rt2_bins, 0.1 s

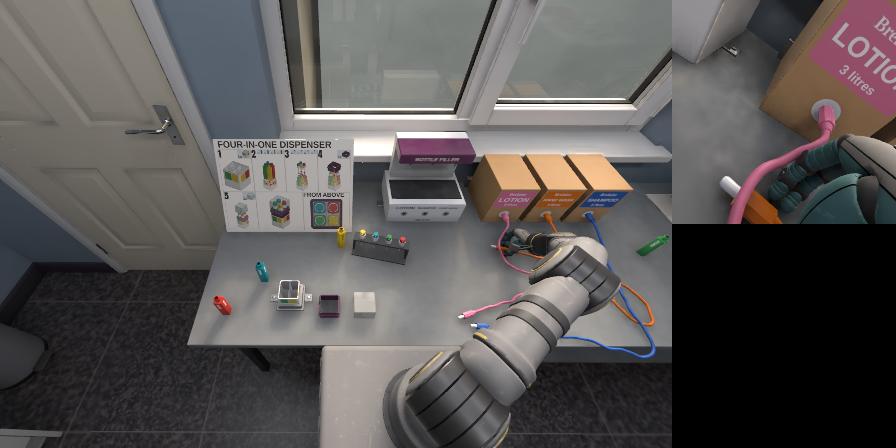R 510 -383 13, 5 13 -99, 97 -25 2, 30, tips 13 18 105, 20 60 105, 6 60 105. Base. Head 0 52. Camera 15 158 772, 62 0 -79, 0 -100 0

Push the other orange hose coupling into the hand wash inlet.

0 128 128 128 128 128 128 162 128 128 128 128 128 128 128 128 128 128 128 128 128 128
